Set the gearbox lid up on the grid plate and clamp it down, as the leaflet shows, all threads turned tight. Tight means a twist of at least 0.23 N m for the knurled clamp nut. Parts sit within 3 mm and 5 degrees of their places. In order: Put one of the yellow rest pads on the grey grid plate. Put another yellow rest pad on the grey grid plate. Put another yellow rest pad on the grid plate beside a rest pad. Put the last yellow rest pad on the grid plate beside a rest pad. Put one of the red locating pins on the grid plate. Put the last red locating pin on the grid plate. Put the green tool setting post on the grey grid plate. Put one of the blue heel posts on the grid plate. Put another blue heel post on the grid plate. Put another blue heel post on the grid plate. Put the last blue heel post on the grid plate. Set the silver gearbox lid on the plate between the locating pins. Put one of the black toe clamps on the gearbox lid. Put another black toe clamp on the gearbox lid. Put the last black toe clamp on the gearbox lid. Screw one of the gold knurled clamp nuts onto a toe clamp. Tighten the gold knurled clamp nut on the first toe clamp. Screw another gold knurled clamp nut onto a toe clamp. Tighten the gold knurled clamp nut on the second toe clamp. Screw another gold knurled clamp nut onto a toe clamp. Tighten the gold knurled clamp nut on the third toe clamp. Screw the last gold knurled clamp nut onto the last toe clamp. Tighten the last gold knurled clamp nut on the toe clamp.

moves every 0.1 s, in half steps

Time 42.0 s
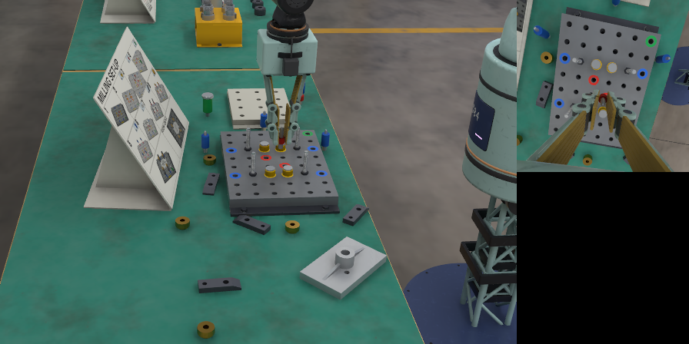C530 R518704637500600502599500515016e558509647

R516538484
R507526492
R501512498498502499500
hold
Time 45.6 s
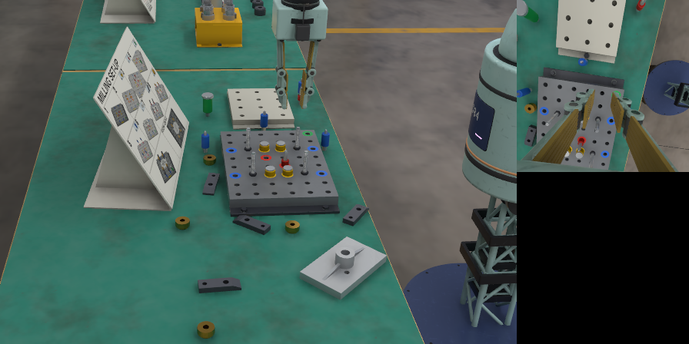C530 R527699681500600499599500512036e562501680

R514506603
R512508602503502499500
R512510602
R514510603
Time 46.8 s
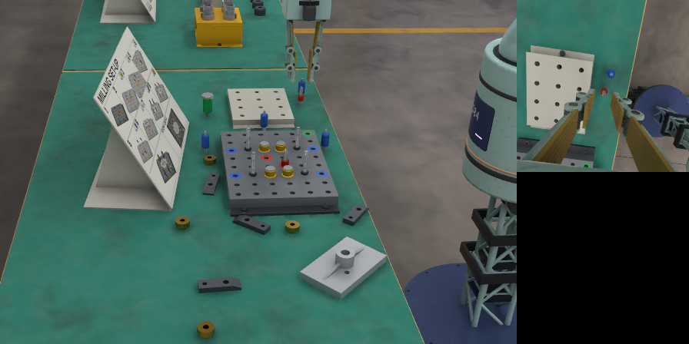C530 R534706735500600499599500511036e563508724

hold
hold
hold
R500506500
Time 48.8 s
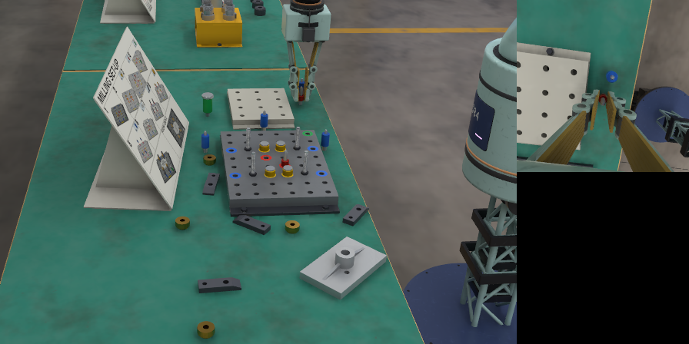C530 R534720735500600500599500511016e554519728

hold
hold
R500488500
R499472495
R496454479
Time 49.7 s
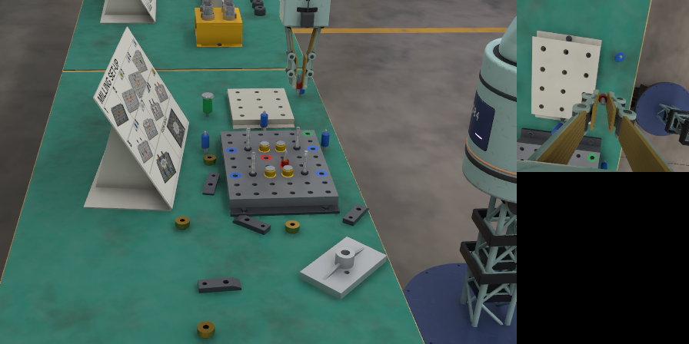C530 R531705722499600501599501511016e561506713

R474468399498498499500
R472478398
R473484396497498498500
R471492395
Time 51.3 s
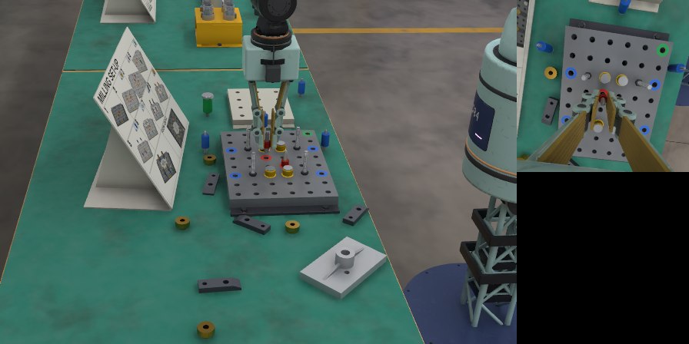C530 R509710643500600502599499511016e552515652

hold
hold
hold
R500508500
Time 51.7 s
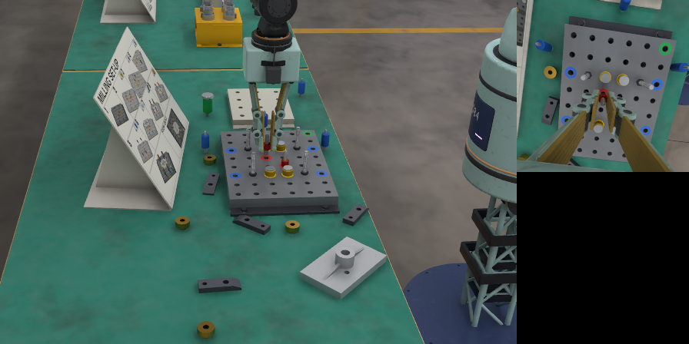C530 R509710643500600500599500511016e551516653

R500514500
R500516500
R500514500
R500516500
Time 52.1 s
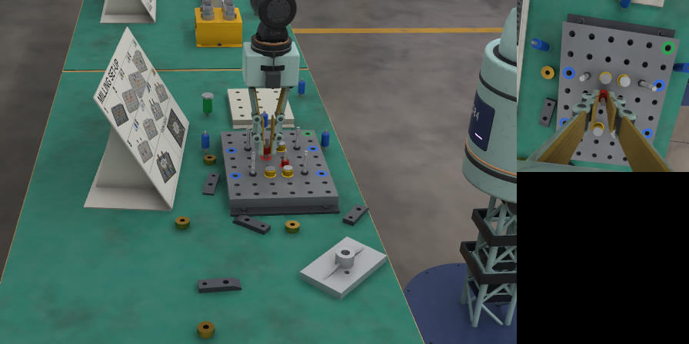C530 R510713643500600501599500511016e549518652

R500516500
R500512500
R500508500
hold
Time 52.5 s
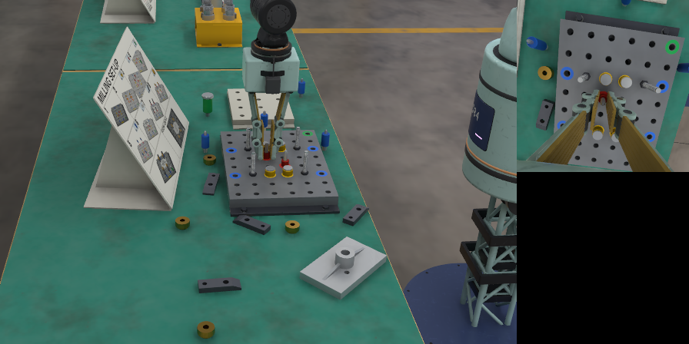C530 R510716643500600500599500511016e547520652

hold
R500502500500500500513
hold
hold
hold
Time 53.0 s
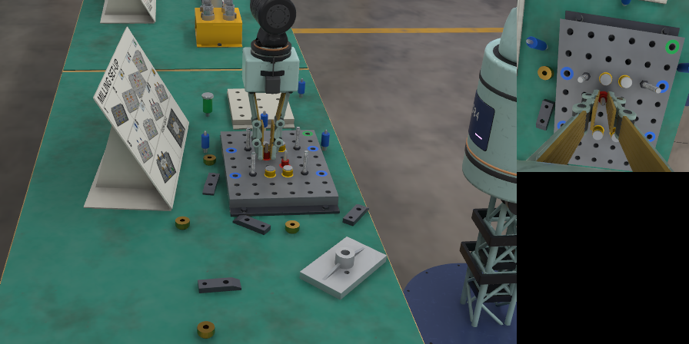C530 R510716643500600500599500511016e547520652

hold
hold
hold
hold
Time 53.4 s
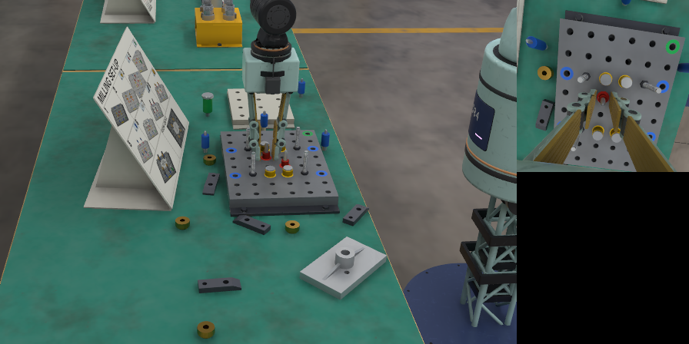C530 R510716643500600500599500511029e547520652

R500494500
R500484500
R500464500
R499442502
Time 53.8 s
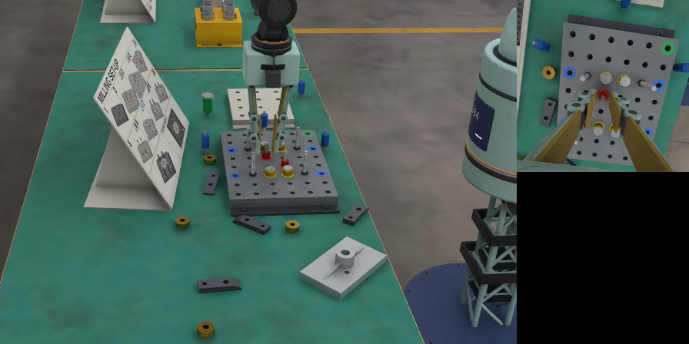C530 R509711643500600500599500511029e550517652

R496428511500500500520
R486424524
R476430541499502497500
R466442559
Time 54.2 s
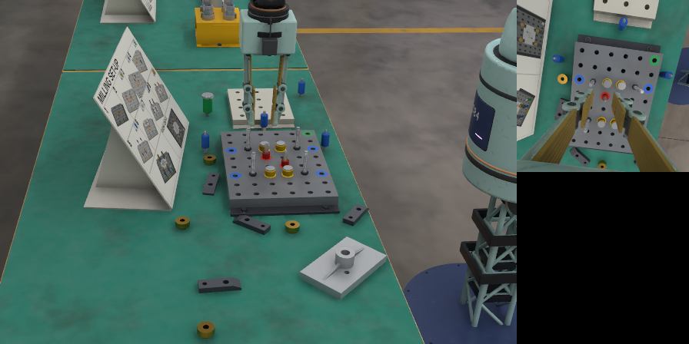C530 R506695650499600500599501510048e559506659

R458458572501502498500
R450474585
R449490591
R448502592500502500500
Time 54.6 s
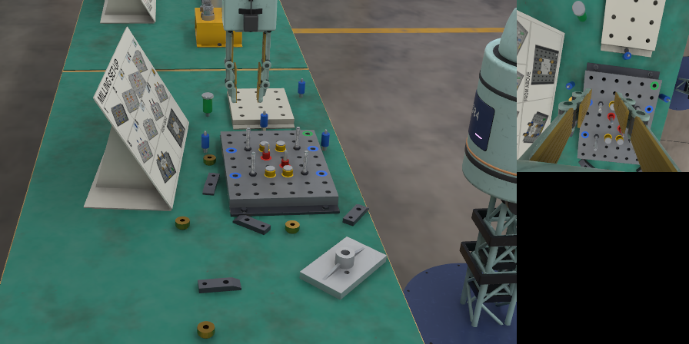C530 R495690668500600499600500510049e559505672

R446508591502502501500
R446514591
R450522589
R450524589
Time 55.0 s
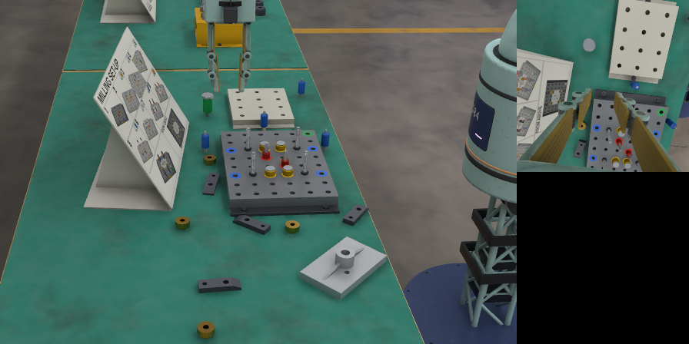C530 R484693688501600499600499509049e552511685

R450528589
R449532586502498504500
R454536582
R461536570503498502500
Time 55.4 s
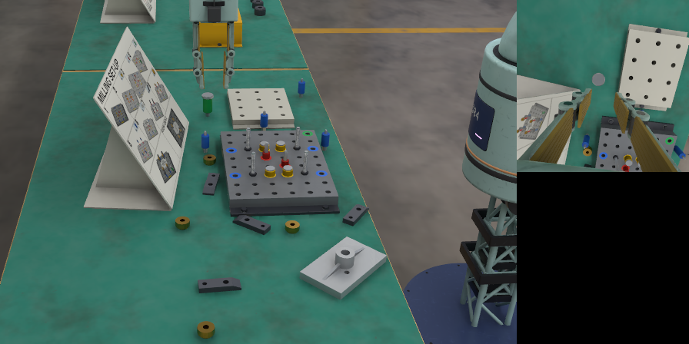C530 R474700707501600498599499510049e545520697

R471530550
R482524531
R491514516
hold
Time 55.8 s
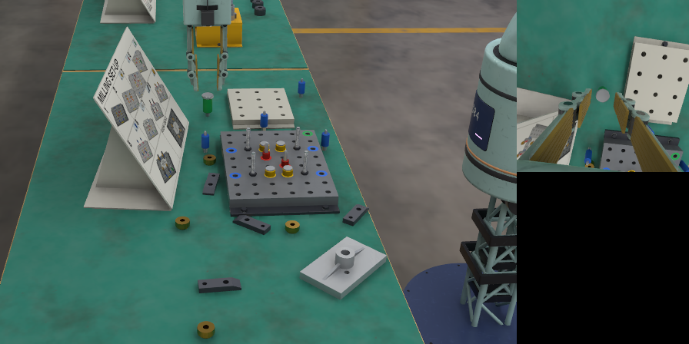C530 R470704713501600499599499511049e541526702

hold
hold
hold
R500508500
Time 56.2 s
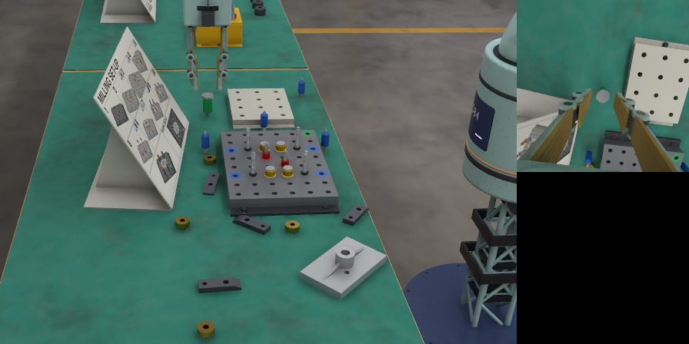C530 R470704713500600500599500511049e541526701

R501516498
R501528498
R502538497
R499544497
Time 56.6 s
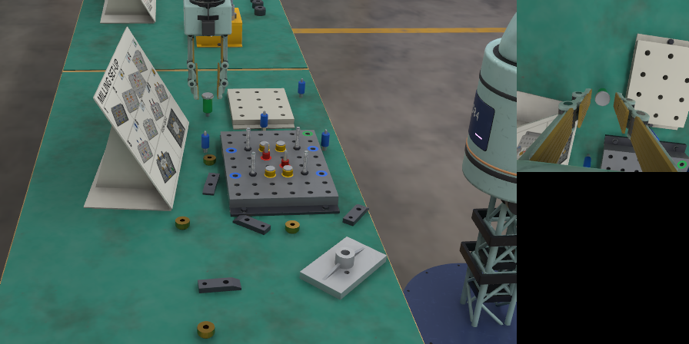C530 R471711712501600500599499511049e538529702

R500542500
R500532500
R500518500
R500508500
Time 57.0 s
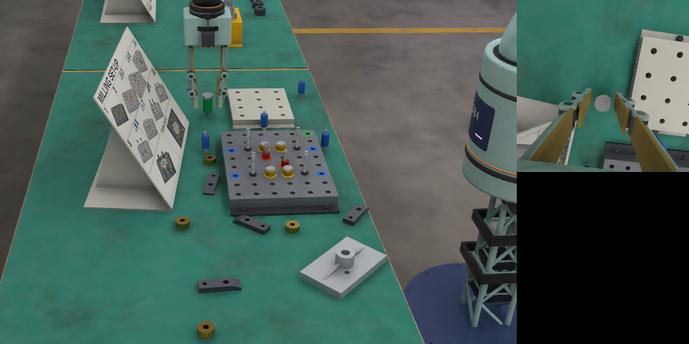C530 R471717712501600500599499511049e535534702

hold
hold
R501500498500500500460
R500500500500500500460
R500500500500500500460
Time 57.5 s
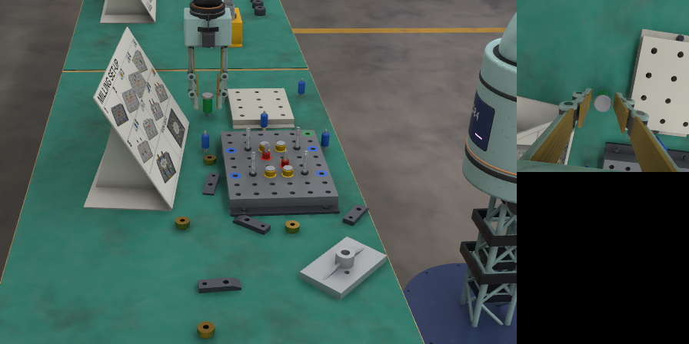C530 R471717712500600500599500511043e535534702

R500500500500500500460
R500500500500500500470
hold
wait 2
R501490498
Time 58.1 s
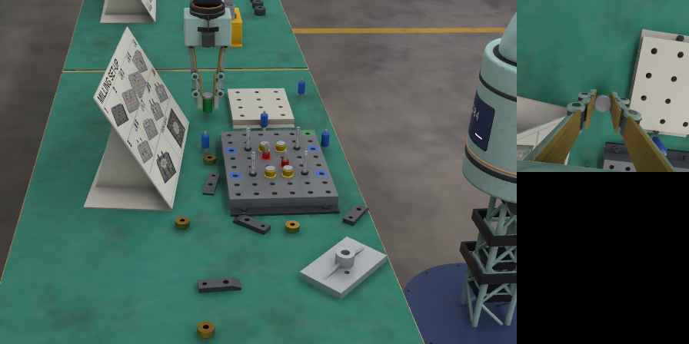C530 R471717712500600500599500511029e535535702

R504476498
R513456494
R524440486
R545436475
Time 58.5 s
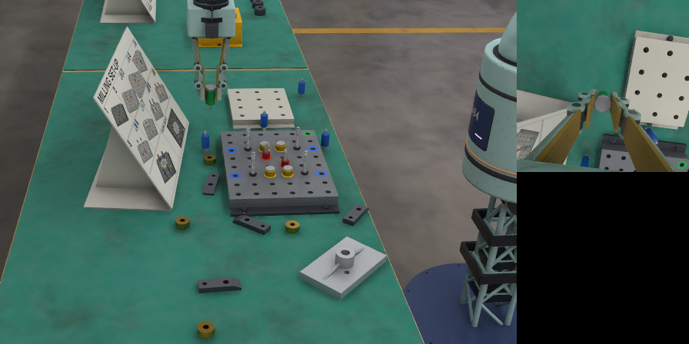C530 R473709711499600500599501510029e540527701

R561442466
R574454460499502497500
R584464456
R587476454
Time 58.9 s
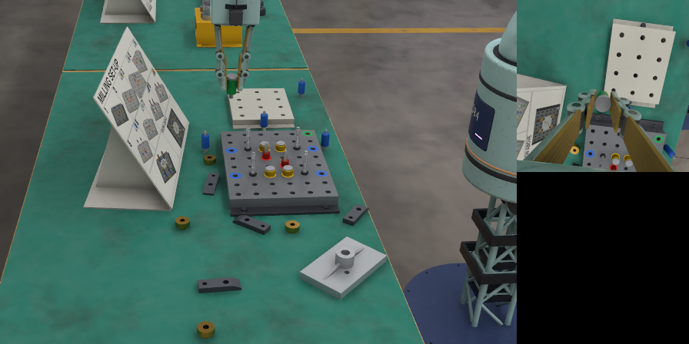C530 R489698702498600501600502509029e551513695

R588484452
R588490452
R590496453
R590504453
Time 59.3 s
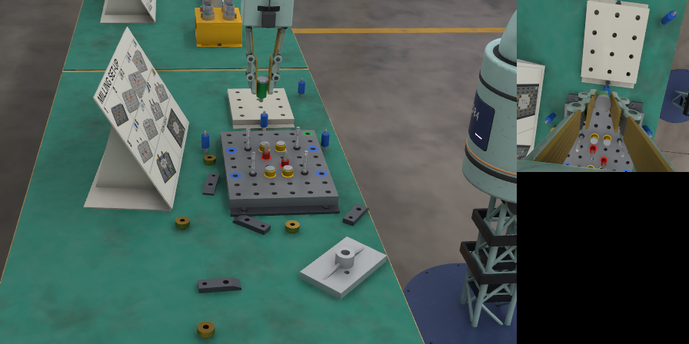C530 R509696691498600501600502510029e559504688

R588510452
R588518452
R585526455
R570532464499498497500
